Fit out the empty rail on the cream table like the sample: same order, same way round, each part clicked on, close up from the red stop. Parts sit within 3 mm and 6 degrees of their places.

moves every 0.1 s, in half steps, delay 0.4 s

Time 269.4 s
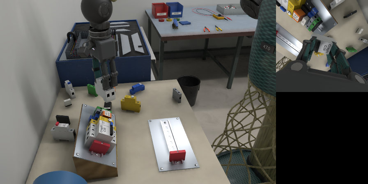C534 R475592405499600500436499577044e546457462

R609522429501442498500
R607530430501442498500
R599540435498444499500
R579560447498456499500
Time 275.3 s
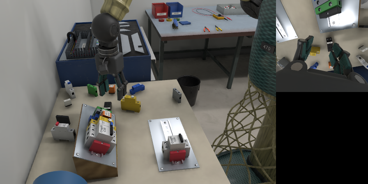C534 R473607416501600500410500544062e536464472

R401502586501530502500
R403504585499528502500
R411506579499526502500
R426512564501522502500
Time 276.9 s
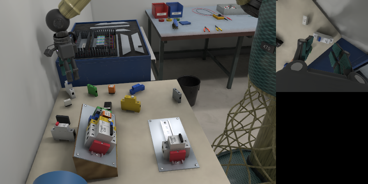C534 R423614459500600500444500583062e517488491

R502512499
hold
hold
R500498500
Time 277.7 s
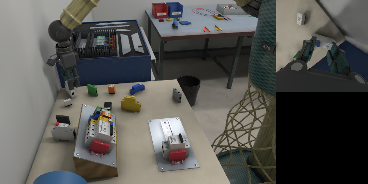C534 R423623459500600500443500582044e514493490

R503474497
R508448492500498500500
R530424475500490500500
R556418456500482500500
R581436435500476500500
R596466423501472498500
R602488419501470498500
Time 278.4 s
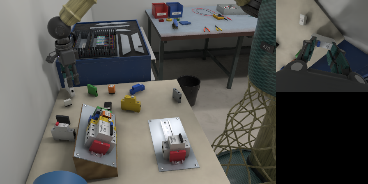C534 R425616458500600500442500582044e518486490

R602494419501470498500
R602494417498470499500e532462474
R602494417498470499500e532468474
R602496417501468498500e532470467
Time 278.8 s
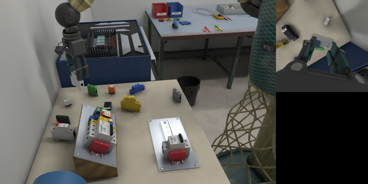C534 R440605446499600500430499571044e526474487

R604498417501468498500
R602496417498470499500
R602494419498470499500
R602494419501470498500
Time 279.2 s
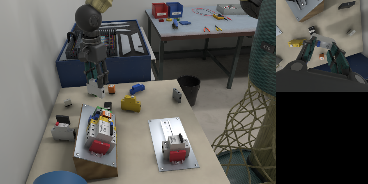C534 R462604428499600500416499554044e534465480

R602496419501468498500
R600496418498468499500
R602496419498470499500
R602504419499470498500
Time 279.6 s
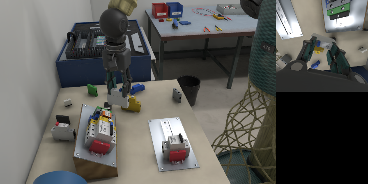C534 R484604410499600500405499532044e542459471

R597516421501472498500
R581544435500476500500
R559564452498482499500
R532562474499490498500
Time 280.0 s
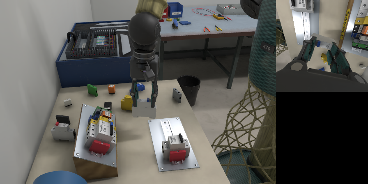C534 R507603393499600500400499509044e550455460

R508546492
R500524500
hold
hold
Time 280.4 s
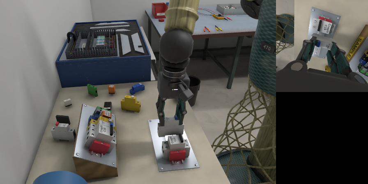C534 R525612379499600501400499491044e553458446

hold
hold
hold
hold
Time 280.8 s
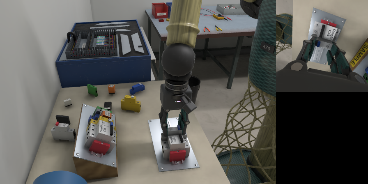C534 R526618377500600500401500489044e552462442

R499500502
hold
hold
R500498500
hold
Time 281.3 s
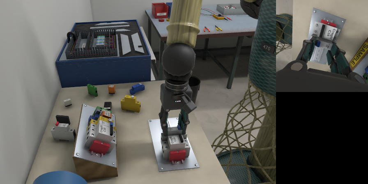C534 R526618377500600500401500489044e552462442

R501504498
R502514494
R502518492502500501500
R500514494
R501512498
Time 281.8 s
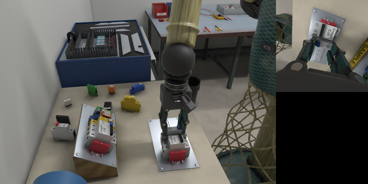C534 R526618378500600500401500489044e552462442

R501514498
R501518498
R501522498
R501526498
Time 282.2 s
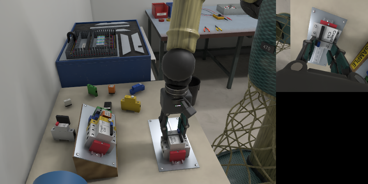C534 R526621377500600502401500489044e551465439

R501530498
R501532498
hold
hold
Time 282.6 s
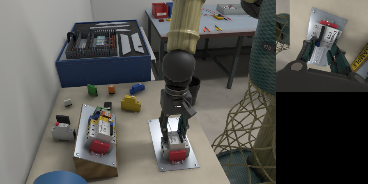C534 R526622377500600501401500489044e551465439

R501516498
R500500500
R500496500
hold
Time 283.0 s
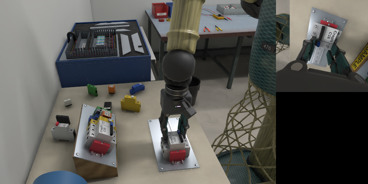C534 R526622377500600500401500489044e550465439

hold
R502498501500500500500
hold
hold
hold
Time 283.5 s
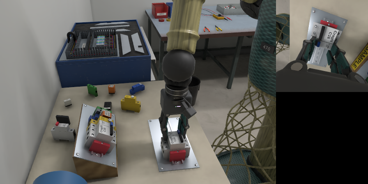C534 R526622377500600500401500489044e551465439

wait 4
R500500500500500500514
hold
hold
hold
R502494501
R501474502502502501500
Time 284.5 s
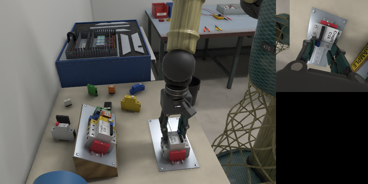C534 R526622377500600500401500489049e551465439

R496456507
R482454528500506500500
R463464556501512498503
R445472584501518498500
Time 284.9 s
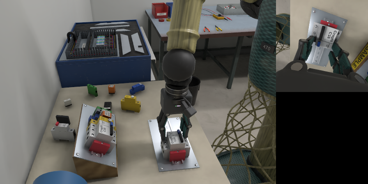C534 R526621377500600500401500489058e551464439

R434478602500520500500
R430480609500522500500
R427482610500524500500
R427484610500524500500
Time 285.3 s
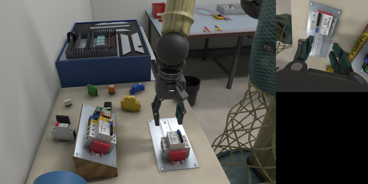C534 R521612385500600501400500496061e552459448

R430490609502522501500
R436504601501520502500
R448518583501518502500
R467532549502512501500
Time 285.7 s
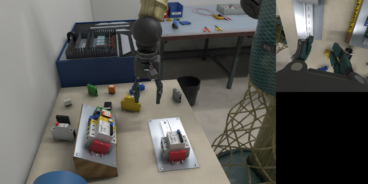C534 R505608409501600500401501514061e547455466

R486536519
R498524501
hold
hold
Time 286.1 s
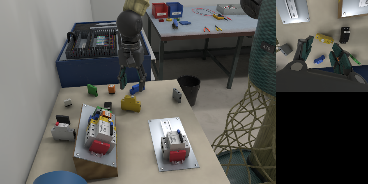C534 R492611430500600500404500528061e542456480

hold
R501510498
R501522498
R501532498
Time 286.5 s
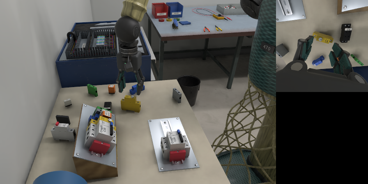C534 R491614430500600500404500528061e540458479

R501534498
R500532500
R500522500500500500472
R500512500
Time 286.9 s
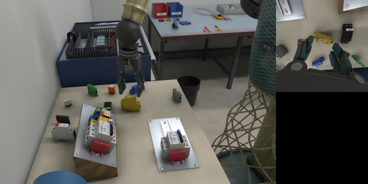C534 R491617430500600501404500528061e539459477

hold
hold
hold
hold
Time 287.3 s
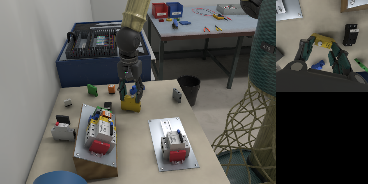C534 R491623430500600501404500528046e536463475

R506484493500498500500
R514470479500496500500
R536466448499488502500
R559474417499480502500
R572482398500476500500
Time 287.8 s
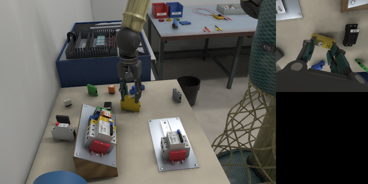C534 R491623430500600501404500528044e536463475

R576488391501474498500e525496442
R576490391499474498500
R576492391498474499500
R570496397498476499500
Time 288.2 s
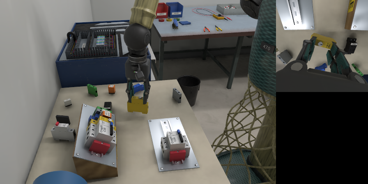C534 R503616414499600501401499515044e544458465

R563502410498480499500
R542514441498486499500
R520522472
R505516491
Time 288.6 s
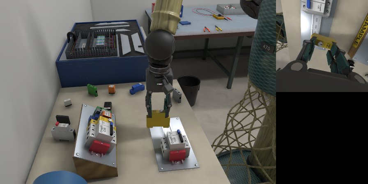C534 R518615393500600501400500498044e549458455

hold
hold
hold
R502506499
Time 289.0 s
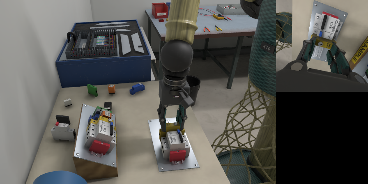C534 R525618382500600500401500490044e552461444

R503512497502500499500
R501514496
R501512498
R500514500
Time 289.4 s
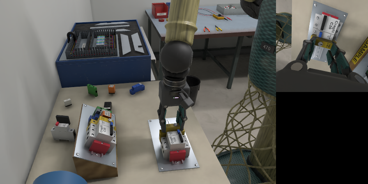C534 R525618382500600500401500490044e551461444

R502518501
R500522500
R500528500
R500526500
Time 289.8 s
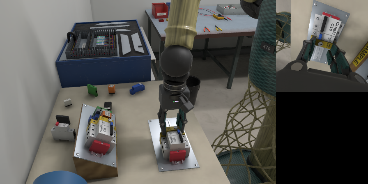C534 R525621381500600501401500489044e551463442

R500530500
hold
hold
R500514500
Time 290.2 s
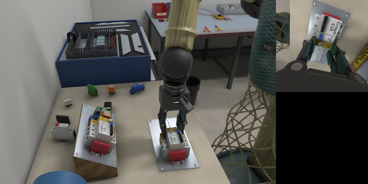C534 R526622381500600500401500489044e550464442

R500500500
R500496500
hold
hold
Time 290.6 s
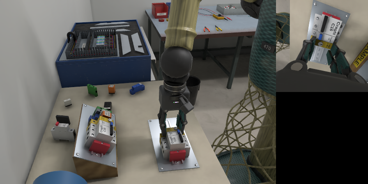C534 R526622381500600500401500489044e550464442

R502498501500500500500
hold
hold
hold
R502500501500500500514
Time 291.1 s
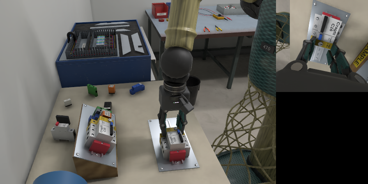C534 R526622381500600500401500489044e550464442

hold
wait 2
R498490499
R498470501
R493458509502506501500
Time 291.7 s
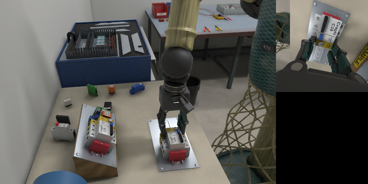C534 R526622381500600500401500489058e550463442

R479462521502520501500
R457474536500538500506
R429488553500560500500
R411496566500574500500
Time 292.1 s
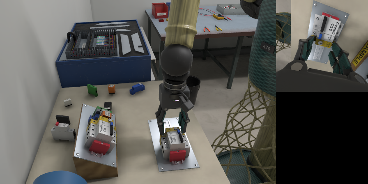C534 R525619381500600500401500489058e551462443

R402500574500582500500
R398500575500586500500
R397502577500588500500
R397502577501588502500
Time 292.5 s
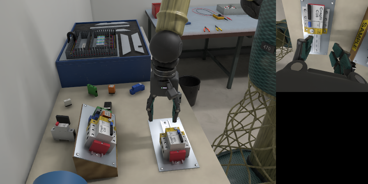C534 R516613389500600501402500518064e552458449

R400502576501586502500
R408510570501578502500
R421526559501566502500
R442538542502548501500
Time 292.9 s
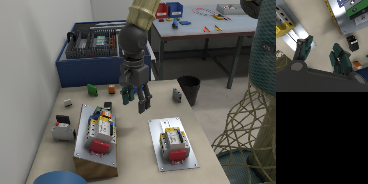C534 R494613406501600500432501573064e547460454

R471542521502524501500
R492534506501508502500
R502516499
hold
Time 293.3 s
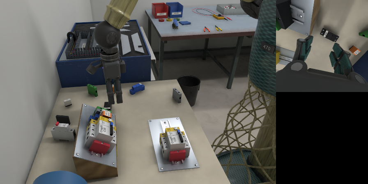C534 R474616421501600499485501599064e542465454

R502500499
hold
hold
hold
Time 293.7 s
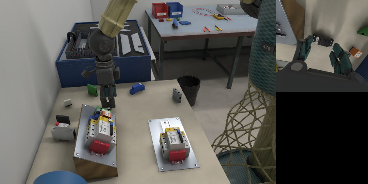C534 R470623424500600500497500600064e538470452

hold
R502500499
hold
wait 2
R498506499
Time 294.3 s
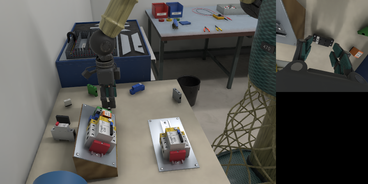C534 R470623423500600500496500600064e538470452

R498516501
R499522502500498500500
R500524500
R500520500
R500516500500500500472
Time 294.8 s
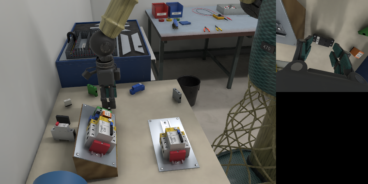C534 R470624423500600500496500600064e538471452

hold
hold
hold
hold
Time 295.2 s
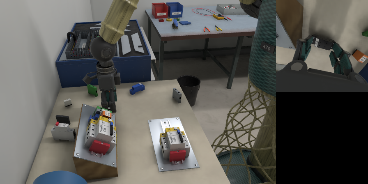C534 R470629423500600500495500600063e535474451

hold
R501478498
R503450497
R510424494500494500500
R520416487500484500500
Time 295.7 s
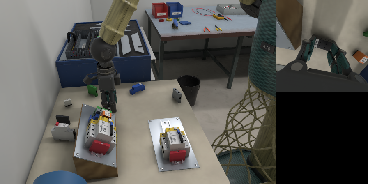C534 R470629424500600500495500600047e535474451

R546438469500460500500
R574470450501436498500
R593488435501422498500
R601490429500414500500
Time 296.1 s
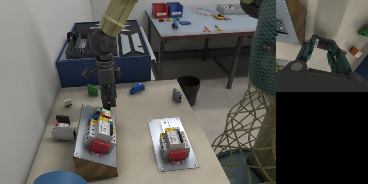C534 R471620423500600500493500600047e540468452

R605492430498410499500
R605494430499410498500
R603494429499412498500
R601494431501414498500e508494502
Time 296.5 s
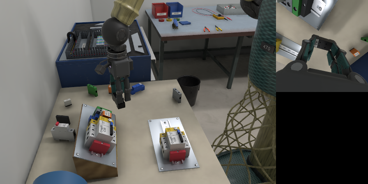C534 R485611413500600500452500588047e548459454

R590500438500422500500e503502497
R574514450498436499500e497510487
R547544467499460498500e485526473
R521570485499482498500
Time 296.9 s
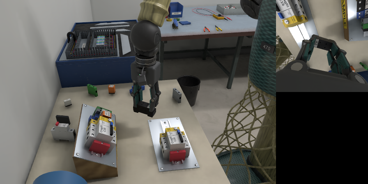C534 R511609396499600500405499531047e553455453

R505568495499494498500
R502546501
R502522501
R502506501499500502500
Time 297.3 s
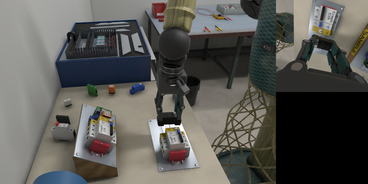C534 R524613387499600501400499492047e553457449

R500500500
hold
hold
hold
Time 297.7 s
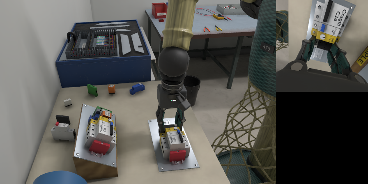C534 R525624386500600500401500489047e549464444

R500498500
R498498501
hold
hold
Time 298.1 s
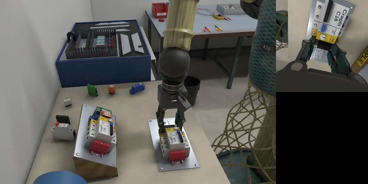C534 R525624386500600500401500489047e549464444

hold
R503506497
R505514495
R503516497
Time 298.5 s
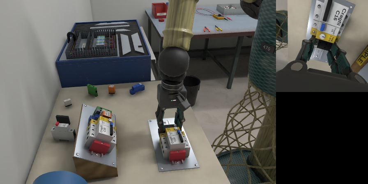C534 R524624387500600500401500489047e549464444

R501514498
R500512500
R502514501
R500516500
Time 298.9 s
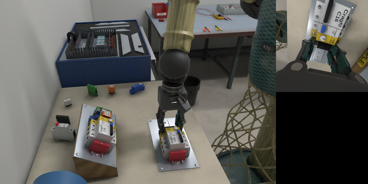C534 R525626386500600500401500489047e549465443

R500522500
R500526500
R500528500
hold
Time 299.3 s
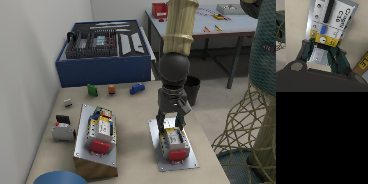C534 R525628386500600499401500489047e548466441

hold
R500512500
R500500500
R500496500
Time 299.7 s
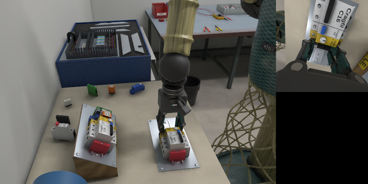C534 R525628386500600499401500489047e548466441

hold
hold
R500498500500500500500
hold
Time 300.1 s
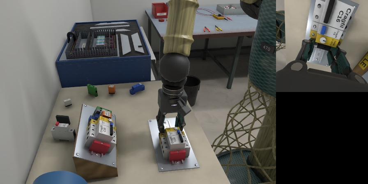C534 R525628386500600499401500489047e549466441

hold
hold
R500500500
hold
hold
hold
R500500500500500500514
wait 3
R502494501
